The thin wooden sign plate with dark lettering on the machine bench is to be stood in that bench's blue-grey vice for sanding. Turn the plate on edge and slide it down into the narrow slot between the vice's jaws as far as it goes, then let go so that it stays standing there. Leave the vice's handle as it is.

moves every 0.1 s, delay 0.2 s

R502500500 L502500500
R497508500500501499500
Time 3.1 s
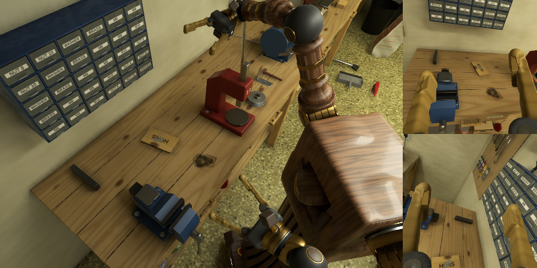C551 R498610431430510430430476567100e572582406 L517646319432512572563459566100e592622214

R489523501500503498500
R481539501499507495500
R475551502499513492500
R474557502499517489500
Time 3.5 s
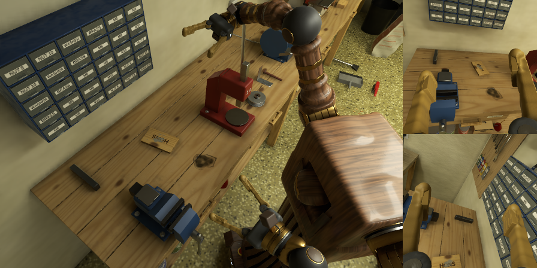C551 R495616431428512432431478569100e569583406 L517646319432512572563459566100e592622214

R474560502499520487500
R475561502499521486500
R476561502499522485500
R477561502499521485500
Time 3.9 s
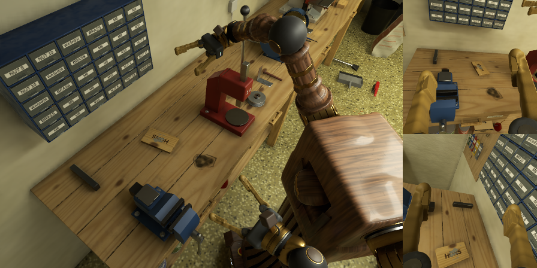C551 R486635432418520447444488582100e560588400 L517646319432512572563459566100e592622214

R478561502499521486500
R479561502499521486500
R479562502499522486500
R479562502499522486500
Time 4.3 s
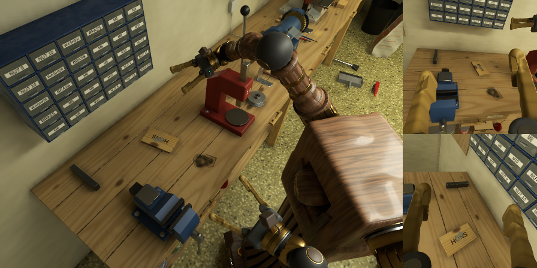C551 R479653432412532465461496592100e554593394 L517646319432512572563459566100e592622214

R480562502499522486500
R480561502499521486500
R480561502499521486500
R480561503499521486500
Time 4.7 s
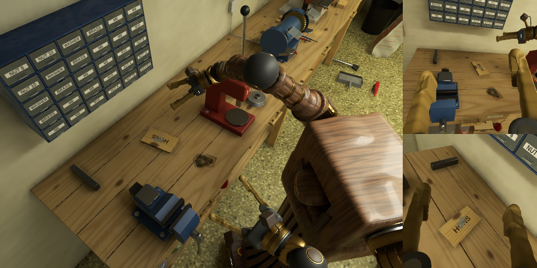C551 R470676433413547488488502599100e544604384 L517646319432512572563459566100e592622214

R480561502499521486500
R481561502499521486500
R481561502499521486500
R481561503499522486500e479538506
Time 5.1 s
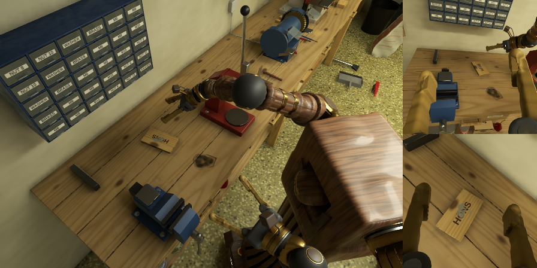C551 R463697434421561507512504599100e537616378 L517646319432512572563459566100e592622214

R481562503499521486500e478536519
R481562504499518488500e477537529
R481561505499514491500e476542536
R482554505500509494500e479542537
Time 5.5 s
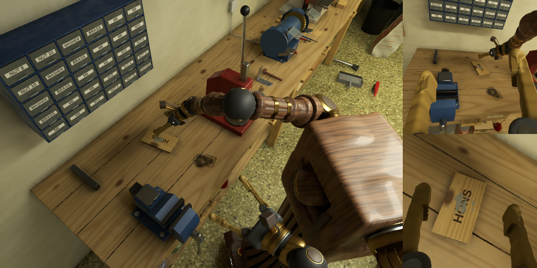C551 R456718435436573523535502594100e532626379 L517646319432512572563459566100e592622214

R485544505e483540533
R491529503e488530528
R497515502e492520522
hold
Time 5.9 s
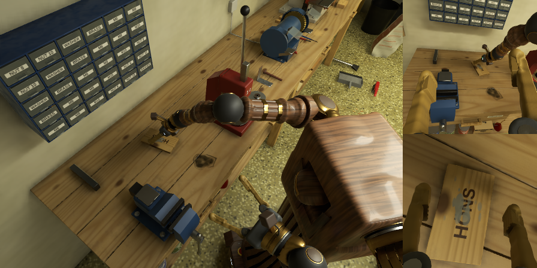C551 R450733437442576528543500590100e527637386 L517646319432512572563459566100e592622214

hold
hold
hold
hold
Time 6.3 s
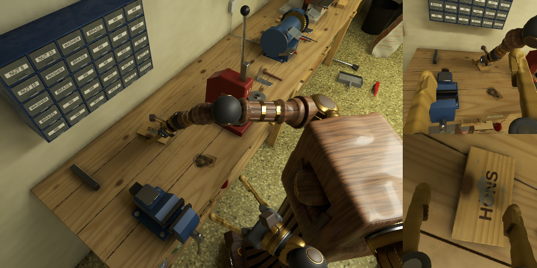C551 R449734438441576528543500590100e526639387 L517646319432512572563459566100e592622214

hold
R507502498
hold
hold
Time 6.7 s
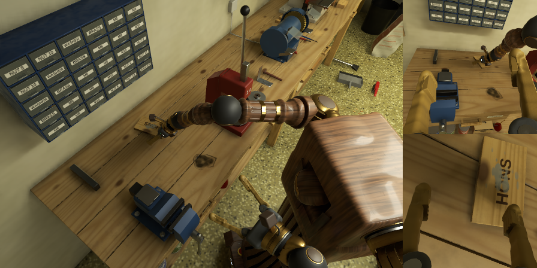C551 R449734438441576528543500590100e526639386 L517646319432512572563459566100e592622214

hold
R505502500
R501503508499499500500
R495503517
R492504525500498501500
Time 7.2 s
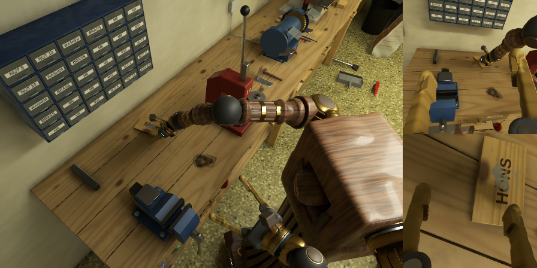C551 R449734438441576528543500590100e526639387 L517646319432512572563459566100e592622214

R490504528500498501500
R491504529500497501500
R491504527500497501500
R490505526500497501500e513520594
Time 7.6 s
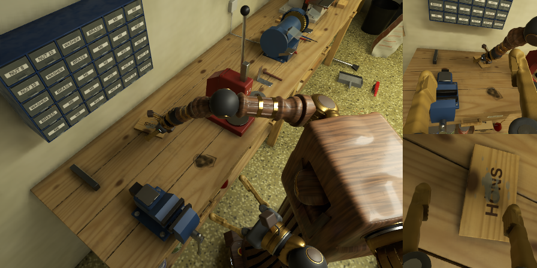C551 R444735446440576527541500591100e525640401 L517646319432512572563459566100e592622214

R491506525501498502500e517530591
R498510519e513536565
R504513510e508536534
R509513500
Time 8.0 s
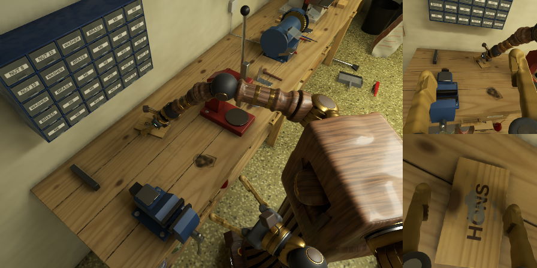C551 R437737455439575526539500592100e529645426 L517646319432512572563459566100e592622214

R509509495500499501500
hold
R510500494500499501475
hold
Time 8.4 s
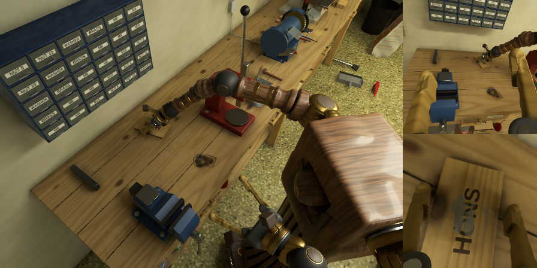C551 R437741458439575526539500592100e530649429 L517646319432512572563459566100e592622214

R510499494
hold
R510497493 L502499503500500500460
R513487488 L499506513501498497460
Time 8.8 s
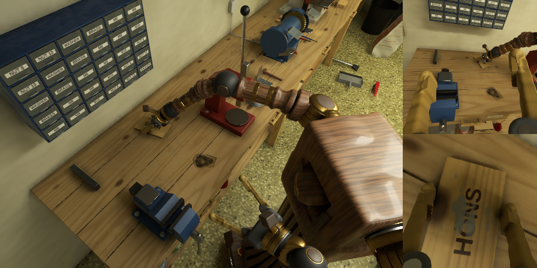C551 R437741458439575525538500592089e530649429 L517646319432512572563459566100e592622214

R517476481498498500500 L496513525502495494460
R522466469494495499500 L494520534503492489460
R527464459490491498500 L493523538504489485477
R529465451486487498500 L493524541505487482500
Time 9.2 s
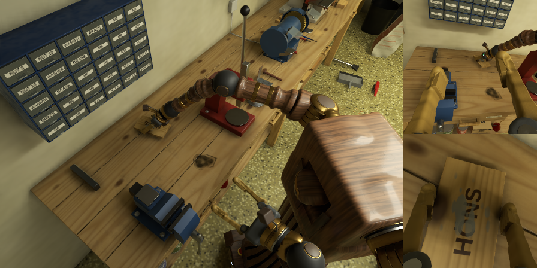C551 R438737455438575524538501593089e530641426 L516649323430514571559456567049e584620219

R529467445484484497500 L493525541505486481500
R529469443483483497500 L492525540505486481500e456489558
R529470442482483496500 L492526540505486481500
R529471443482483496500 L492526539505486481500
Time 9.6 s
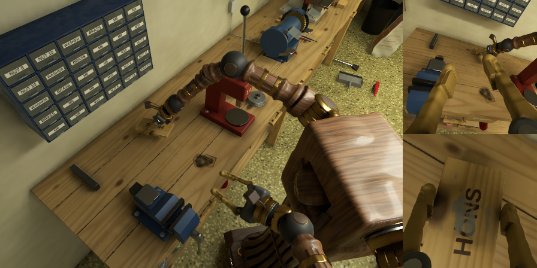C551 R445727441439579505526514596089e541631442 L512657336425525561539442572036e569613237

R529472443482483496500 L492526539505486481500e465509553
R529474444482482495500 L491526539505486481500e466519549
R529476444482482495500 L491527539505486481500e469522547
R530477445482483495500 L492527539505486480500e473522547
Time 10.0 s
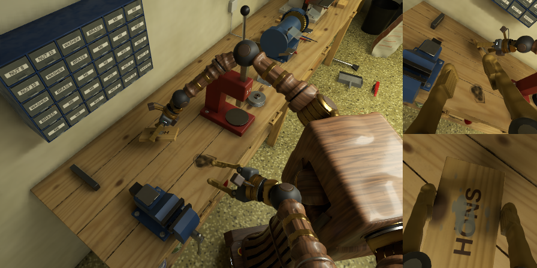C551 R453718423445580478509532594089e551636456 L509666349423539551514432572036e558613256

R530478445482483495500 L492527538505486480500e478521547
R531479445482483495500 L491527538505486481500
R530481444482483495500 L490528537505486481500
R530483445482484494500e485531492 L488528536505486481500
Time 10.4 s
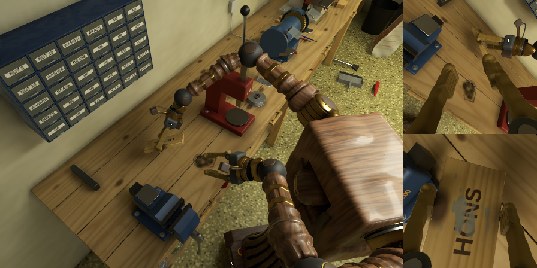C551 R461712405456576453494550586089e554642461 L505675362426554541486429569036e551617272

R529485447483485495500e484536491 L488529535505487482500
R527488454486488495500e483532489 L486528531504490486500
R494503516505504502500e486494487 L505491490498504506500
Le502493472
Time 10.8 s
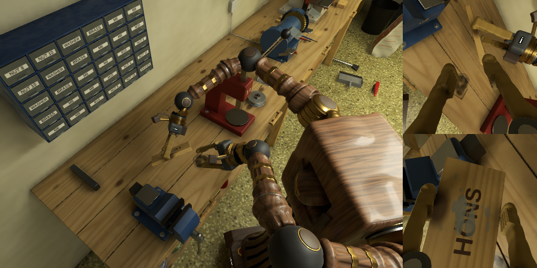C551 R468707388468569435484564575089e553647461 L502683372432565534464430562036e549622283

R485503533
hold
hold
hold
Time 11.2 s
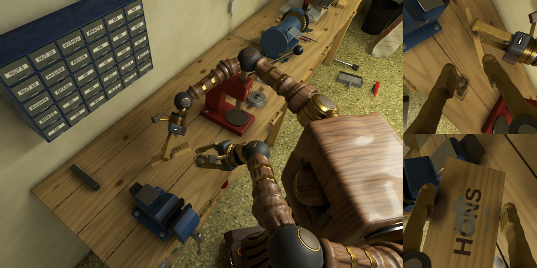C551 R467708392465571438486561578089e553645461 L503681369430562535469429564036e549621280

hold
R503495502e487500489 L501495502e497503497
R503487502e487492489 L501487502e497495497
R503478502e487483489 L501478502e497486497
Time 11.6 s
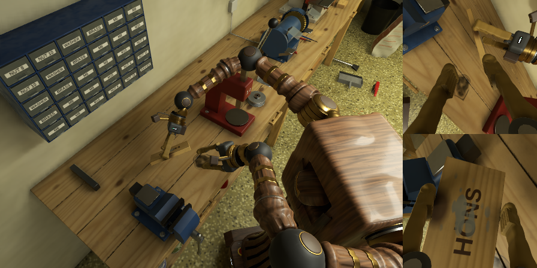C551 R466708392465571439486560578089e553645461 L503681369430562535470429564036e549621280

R503472502e487478489 L502473502e497481497
R503473502e486479489 L503475501e496482497
R503481501e486486488 L503482500e496489497
hold
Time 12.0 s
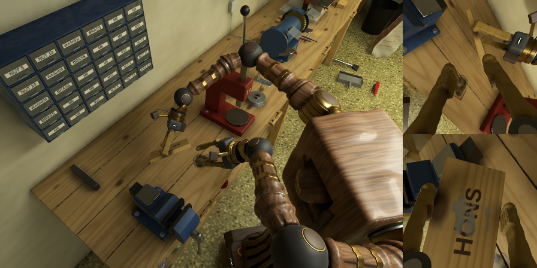C551 R466701393465571439486561578089e554637461 L502674369430562535470430564036e549613280

hold
hold
hold
R503497500 L501500502501500499500
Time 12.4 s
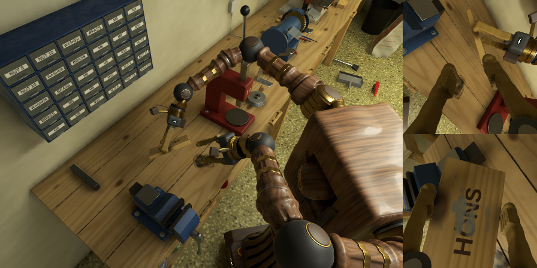C551 R466698393465571439486561578089e554635461 L503671369430562535469430564036e549611280

L496507512503501498500
L491514524505502497500
L485522533507502495500
L482526538509503494500
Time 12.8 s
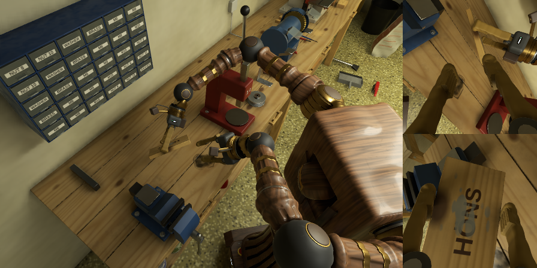C551 R466698392465571439486561578089e554635461 L502672371431562536469429563036e548613282

L479529538510503493500
L476531536510504494500
L473533532508503496500
L472533528
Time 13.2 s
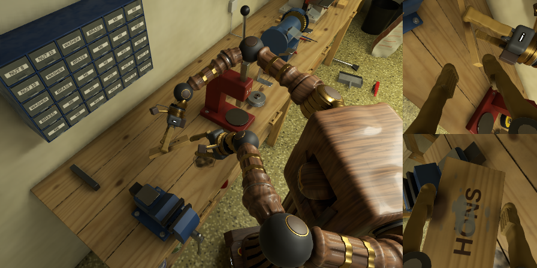C551 R466698392465571439486561578089e554635461 L495681383437564544465426557036e545625289

L475529523
L481524518
L489515511500500500500
hold
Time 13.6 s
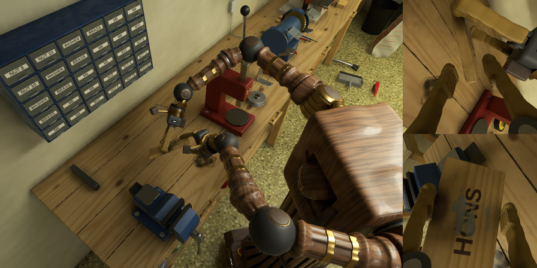C551 R466698392465571439486561578089e554635461 L485691393440563549464424554036e544635298

hold
L503500499500500500464
hold
hold
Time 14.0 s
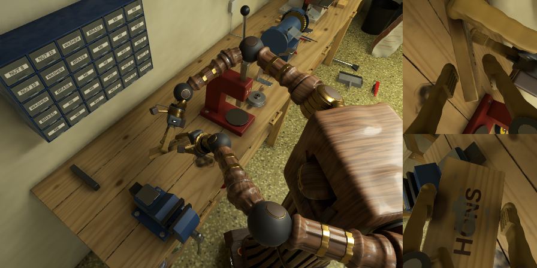C551 R466698392465571439486561578089e554635461 L483694395440563549464424554036e544637300

hold
hold
hold
hold
